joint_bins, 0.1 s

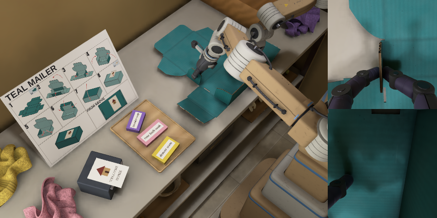R joints 92 -2 -113 68 -58 11 -15, 430 -26 17, 2 19 -98, -100 2 -2, 83, tips 0 -50 145, 0 49 146. L joints 98 -5 -124 54 -56 9 -114, 555 104 56, 31 0 -95, 1 -100 0, 0, tips 0 5 145, 0 -8 146. Torso joints 537. Base. Camera 6 889 1150, 39 -43 -81, -73 -69 1

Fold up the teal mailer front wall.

128 128 128 128 128 128 128 133 128 128 128 128 128 128 129 132 130 142 128 117 135 0 128 128 128 128 128 128 128 128 128 128
